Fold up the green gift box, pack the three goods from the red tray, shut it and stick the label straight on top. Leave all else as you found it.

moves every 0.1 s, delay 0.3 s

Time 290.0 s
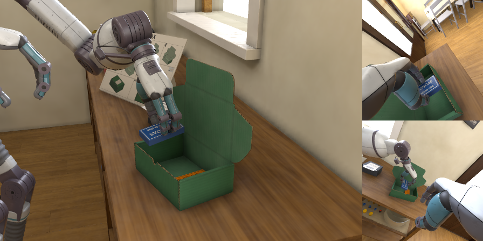C523 R418564431523597505595476520048t522524653i529592655m505592654e284576416 L483601478514599508448500586038t522470653i529413654m506410655e419582594

Lt501485497i500510498m500508497
Lt500488498i500508499m500507498
Lt500491499i500507499m500506498
L505506502499500502500t500493499i500505499m500505498
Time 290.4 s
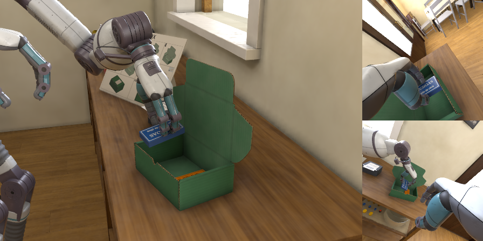C523 R418564430523597505595476520048t522524653i529592655m505592654e284576416 L483601477514599508448500586038t522471653i529413654m507410655e419582594

L514515507497500504500t500495499i500503499
L520523511496500506500t500496499i500501499m500504498
L520526511496500506500t500497500m499504499
L515527507497500504500t500495500i500502500m500505499
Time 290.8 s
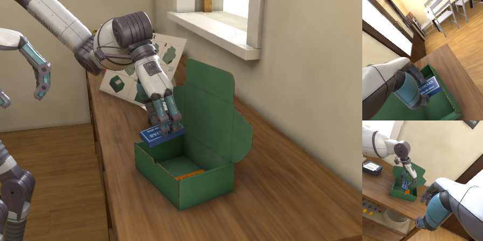C523 R418564430523597505595476520048t522524653i529592655m505592654e284576416 L483602477513599508449500586039t522471653i529414655m507410655e419582594

L508528504498500502500t501491498i500505499m500506498
L502529501499500501500t501489498m500507498
L501529501t500492498i500504499m500505498
L501524500499500500500m500506498
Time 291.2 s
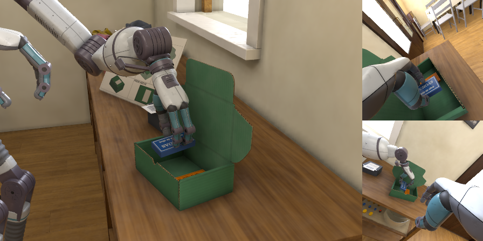C523 R418564431523597505595476520048t522524653i529592655m505592654e284576416 L491613481505600502448500586040t522473654i529413654m506411655e418583596

L501518501
L500513500
L500510500500500500500t500490498i500505499
L500509500
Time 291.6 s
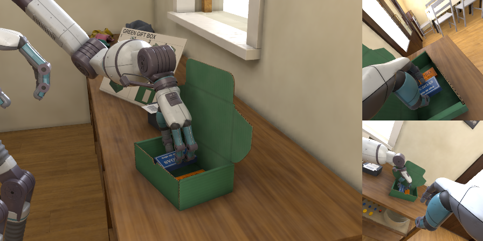C523 R418564430523597505595476520048t522524653i529592655m505592654e284576415 L492625482503600501448500586040t522472653i529414654m506411655e415586596

L500508500t500489498i500506499m500507498
L500507500
hold
hold
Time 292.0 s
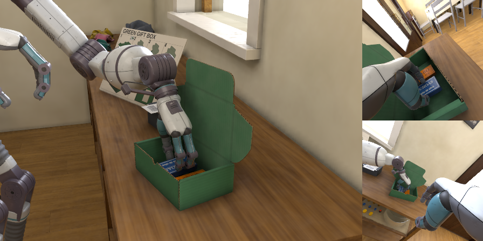C523 R418564430523597505595476520048t522524653i529592655m505592654e284576416 L492630482503600501448501586039t522472653i529414654m506411655e414587596

hold
Lt500492499i500504499m500505499
L500503500t500497500i500501500m500502500
Lt500500499i500499500m500499500
Lt500500499
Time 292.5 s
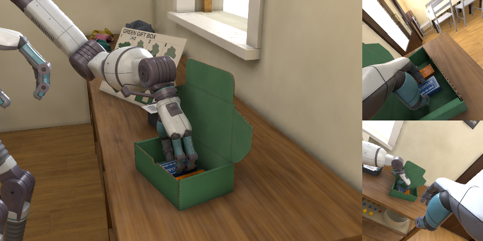C523 R418564431523597505595476520048t522524653i529592655m505592654e284576416 L492631482503600501449501586039t522472653i529414654m506411655e414588596

Lt500501500i500498500m500498500
Li500498500m500498500
Lt500503500i500495500m500496500
Lt500506500i500489501m500493500
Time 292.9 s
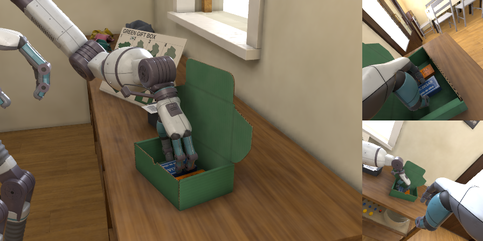C523 R418564431523597505595476520048t522524653i529592655m505592654e284576416 L492631482503600501448501586041t521474652i529414654m506411655e414588596

Lt500507500i501486501
Lt500504501i501488501
Lt500501500i501498500
Li500501500
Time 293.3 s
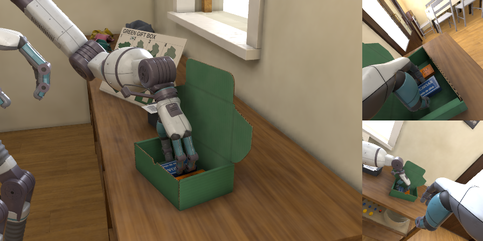C523 R418564430523597505595476520048t522524653i529592655m505592654e284576416 L492631482503600501448501586053t521479653i529406654m506405655e414588596

Li500503500
hold
hold
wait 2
L500500501
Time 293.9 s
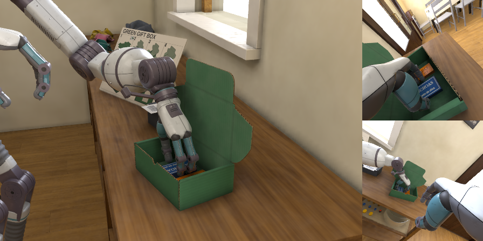C523 R418564430523597505595476520048t522524653i529592655m505592654e284576416 L492631482503600501448501586058t521481653i530403655m506403655e414588596

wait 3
L500486500t500504501i500497500m500497500
L499470500i500496500m500496500
L496455498t500503500
L490451496
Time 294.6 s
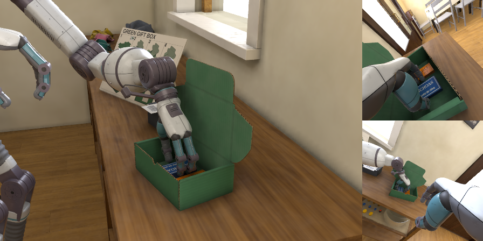C523 R418564430523597505595476520048t522524653i529592655m505592654e284576416 L492631482503600501448501586058t521481653i530403655m506403655e414588596

L483451493e511490499
L477456496t500501500
L472468514501500499500
L469479534501501498500
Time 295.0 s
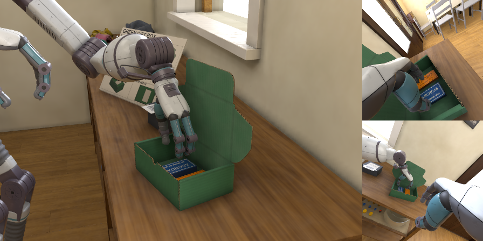C523 R418564431523597505595476520048t522524653i529592655m505592654e284576416 L490615481504600501449501586065t521485653i530399655m506399655e417585596

L468485545501501498500
L468485546501501498500
L468486545502501498500
L469486545502501498500
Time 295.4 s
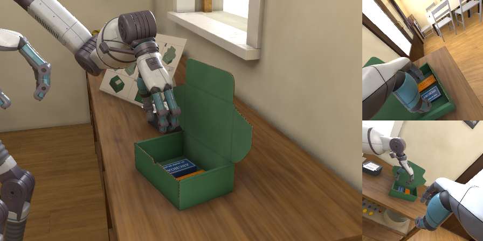C523 R418564430523597505595476519048t522524653i529592655m505592654e284576416 L479600486506600501449502586066t521486653i530399655m506399655e417585604

L472485545502501498500
L477485547502501498500
L489483550502501499500
L500481552502501499500
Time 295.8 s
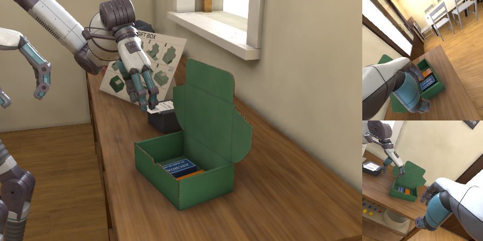C523 R418564430524597505595476520048t522524653i529592655m505592654e284576416 L466593506511599502450504587066t521486653i530399655m506399655e411589622

L506479552502501499500
L507480552502501499500
L507480553501501498500
L506479553501501498500
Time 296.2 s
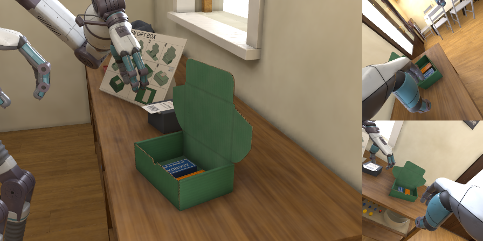C523 R418564431524597505595476520048t522524653i529592655m505592654e284576416 L460586526515599504452504587066t521486653i530399655m506399655e407587640

L506479553501501498500
L506480552502501499500
L507482553502501499500
L508483554501501499500
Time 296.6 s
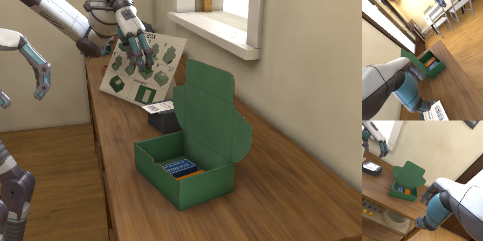C523 R418564430524597505595476520048t522524653i529592655m505592654e284576416 L463577548518598505453505588066t521486653i530399655m506399655e404579659

L507484554
L507485555501501500500
L507485554501501499500
L507486554
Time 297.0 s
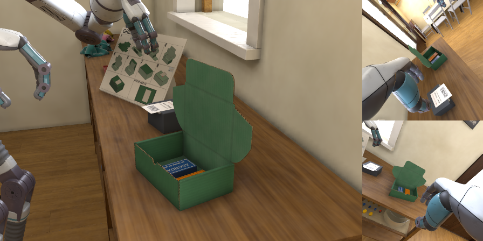C523 R418564430524597505595476520048t522524653i529592655m505592654e284576416 L466568571521598506455504589066t521486653i530399655m506399655e397569678

L507486554501501500500e473473533
L508485554
L508485554501501499500
L506486554
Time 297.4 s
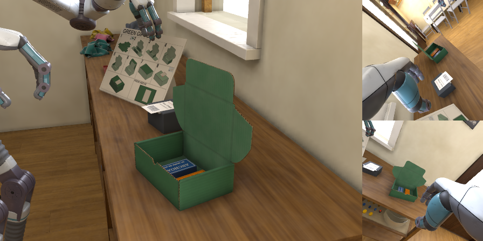C523 R418564431524597505595476520048t522524653i529592655m505592654e284576416 L469562594522597506456505590066t521486653i530399655m506399655e386557696

L500490554e468477522
L495495553e468501510
L491499554501501501500e468513504
L488502555e468514503
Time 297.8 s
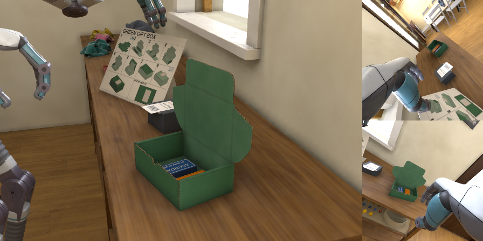C523 R418564430524597505595476520048t522524653i529592655m505592654e284576416 L472555617524597506458505591066t521486653i530399655m506399655e374545708

L488501556e470512502
L487502555501500502500e474513499
L487501555501501502500
L487502555
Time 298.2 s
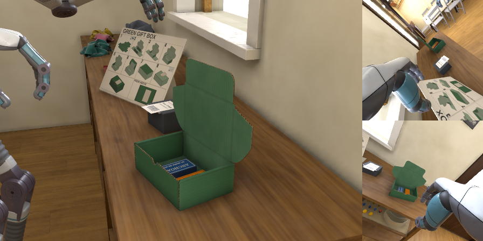C523 R418564430524597505595476520048t522524653i529592655m505592654e284576416 L468553640524597506459505591066t521486653i530399655m506399655e359548712

L487503556501501502500
L487502556e482498503
L485504554501500503500e483496504
L482505553501500503500
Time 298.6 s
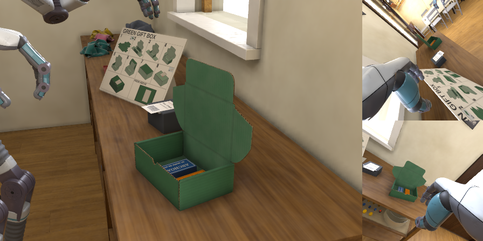C523 R418564430524597505595476520048t522524653i529592655m505592654e284576416 L463554663523597505461505592066t521486653i530399655m506399655e349554710

L479508552501501503500
L477509551501501503500
L475511550501500504500
L475511550501500504500
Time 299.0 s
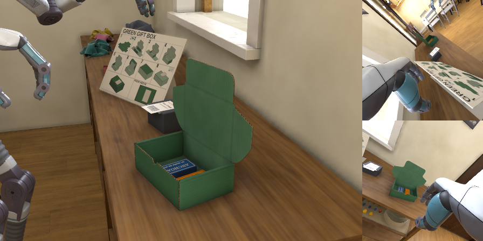C523 R418564430524597505595476520048t522524653i529592655m505592654e284576416 L456554686521598504462504592066t521486653i530399655m506399655e341555711

L476510550501501504500e486492504
L476511550500501504500e482481510
L476514549500501504500e480477511
L476519547e484483508
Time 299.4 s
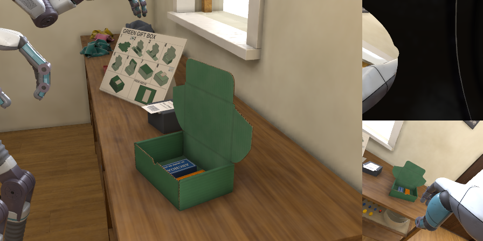C523 R418564430524597505595476520048t522524653i529592655m505592654e284576416 L446558708519598504463503593066t521486653i530399655m506399655e335557710

L478526543501501503500e484483507
L479535539501501504500e487487505
L480539536500501504500e492494502
L482542533500500504500
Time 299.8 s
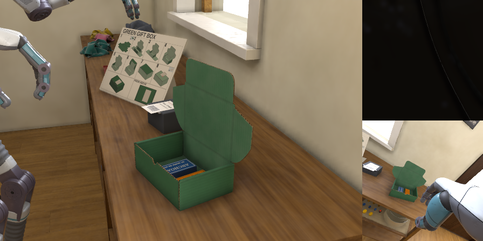C523 R418564430524597505595476520048t522524653i529592655m505592654e284576416 L436563729515599503465503593066t521486653i530399655m506399655e328549713

L486548524500500504500
L491552513500501504500
L493556507500501504500
L494553506501501503500e503507497
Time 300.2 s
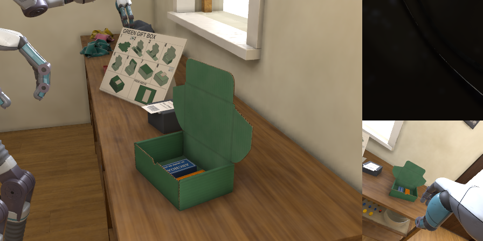C523 R418564430523597505595476520048t522524653i529592655m505592654e284576416 L428579744510599502466502594066t521486653i530399655m506399655e325546715

L496535504
L498513502
L500501500500500500500
hold
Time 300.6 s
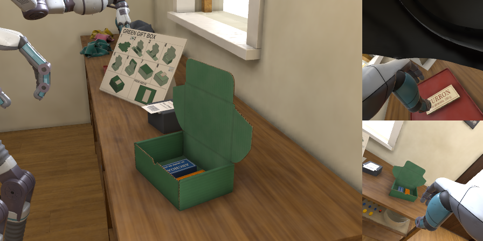C523 R418564430523597505595476520048t522524653i529592655m505592654e284576415 L424601749505600501467501594066t521486653i530399655m506399655e326550713

hold
L500523498500500502500
L499544496499500504500
L499550496499500504500
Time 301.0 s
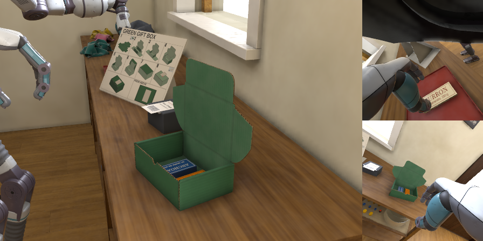C523 R418564430523597505595476520048t522524653i529592655m505592654e284576416 L423605750505600501467501594066t521486653i530399655m506399655e326550713

L501541498499500502500
L500533498
L499525499
L499519499e503504498
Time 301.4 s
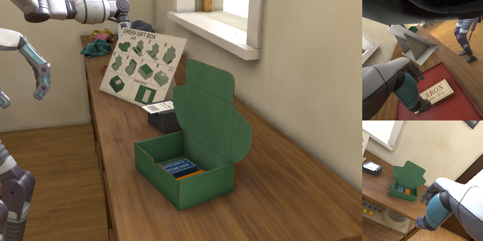C523 R418564431523597505595476520048t522524653i529592655m505592654e284576416 L423619749500600500467500595066t521486653i530399655m506399655e330553712

L500514500e502502499
L500508500
hold
hold
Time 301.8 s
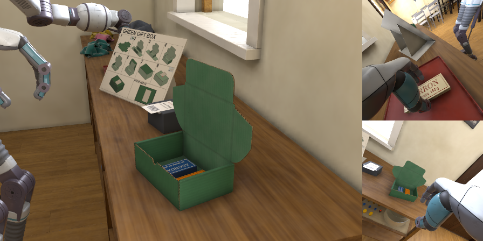C523 R418564430523597505595476520048t522524653i529592655m505592654e284576416 L423631748500600499467501594066t521486653i530399655m506399655e333557710

Lt500499500
Lt500498500i500502500m500502500
Lt500495500i500505500m500506500
Lt500491500i500508500m500509500
L500502500t500488500i500506500m500506500
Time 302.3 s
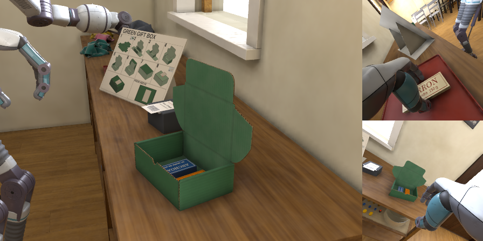C523 R418564430523597505595476520048t522524653i529592655m505592654e284576416 L423632748500600500467500594067t521486653i530399655m506399655e333557710

Lt500501500i500505500m500506500
Lt500501500i500501500m500501500
Lt501490499i500507499m500504499
Lt502477496i500513497m500506498
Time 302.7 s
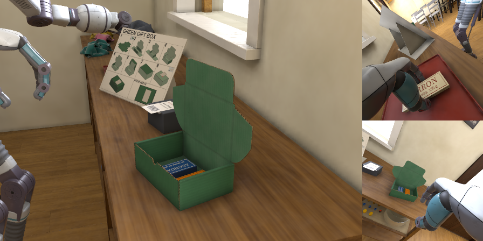C523 R418564430523597505595476520048t522524653i529592655m505592654e284576416 L423632748500600500467500594057t521483653i530405655m506406655e333557710

Lt502468493i500518496m500509497
hold
Lt503468493i499520496m500512497
hold
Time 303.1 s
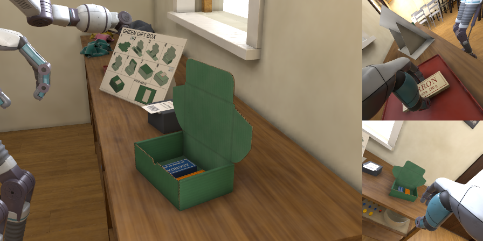C523 R418564430523597505595476520048t522524653i529592655m505592654e284576416 L423632748500600500467500594050t521480653i530409654m506409654e333557710

hold
L500489500t502471494i500518496m501510498
L500475501t502473495i500516497m501509498
L500461501t502475496i500515497
L498456500t502477496i499514497m500509498
L494455498500497500500t502478496i499513497m500508498
